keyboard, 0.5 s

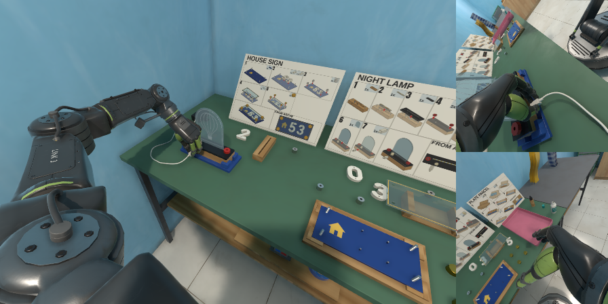R 473 198 -76, -6 65 76, 95 27 -17, 96, tips 15 -12 123, 21 106 124, 4 106 125, -13 107 122, -28 104 102. L -135 485 558, 8 99 14, -84 0 54, 8, tips 15 -34 124, 24 -57 126, 6 -57 125, -10 -43 56, -22 -42 51. Base. Head 39 41. Camera 1305, 0 66 75, 100 0 0

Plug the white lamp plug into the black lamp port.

L> d1 s1 x8
